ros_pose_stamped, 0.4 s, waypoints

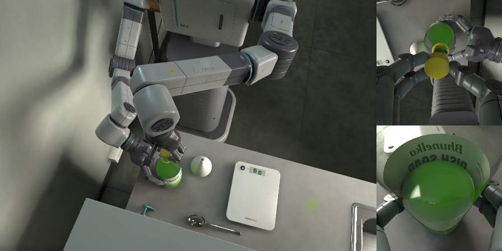R 671 36 102, 18 83 -53, 98 -21 1, 75, tips 0 -48 145, 12 44 147, -12 45 146. L 672 42 304, 0 0 -100, -15 -99 0, 22, tips 0 19 145, 12 -21 146, -12 -20 146. Camera 895 168 1007, -41 -11 -91, -28 96 1
right_pose: {position: {x: 0.6706, y: 0.0364, z: 0.1022}, orientation: {x: -0.678, y: -0.551, z: -0.380, w: 0.305}}
right_gripper: {position: 0.0749}
right_thumb: {thumb_x: 0.0000, thumb_y: -0.0476, thumb_z: 0.1452}
right_index: {index_x: 0.0115, index_y: 0.0438, index_z: 0.1466}
right_middle: {middle_x: -0.0115, middle_y: 0.0451, middle_z: 0.1465}
left_pose: {position: {x: 0.6718, y: 0.0420, z: 0.3036}, orientation: {x: -0.997, y: 0.075, z: 0.000, w: 0.001}}
left_gripper: {position: 0.0223}
left_thumb: {thumb_x: 0.0000, thumb_y: 0.0189, thumb_z: 0.1445}
left_index: {index_x: 0.0115, index_y: -0.0212, index_z: 0.1461}
left_middle: {middle_x: -0.0115, middle_y: -0.0199, middle_z: 0.1461}

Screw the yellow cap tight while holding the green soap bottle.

right_pose: {position: {x: 0.6703, y: 0.0360, z: 0.1015}, orientation: {x: -0.678, y: -0.549, z: -0.382, w: 0.306}}
right_gripper: {position: 0.0605}
right_thumb: {thumb_x: 0.0000, thumb_y: -0.0158, thumb_z: 0.1398}
right_index: {index_x: 0.0115, index_y: 0.0168, index_z: 0.1417}
right_middle: {middle_x: -0.0115, middle_y: 0.0190, middle_z: 0.1430}
left_pose: {position: {x: 0.6703, y: 0.0373, z: 0.2779}, orientation: {x: -0.997, y: 0.077, z: 0.002, w: 0.001}}
left_gripper: {position: 0.0075}
left_thumb: {thumb_x: 0.0000, thumb_y: -0.0082, thumb_z: 0.1311}
left_index: {index_x: 0.0115, index_y: 0.0007, index_z: 0.1377}
left_middle: {middle_x: -0.0115, middle_y: 0.0032, middle_z: 0.1371}
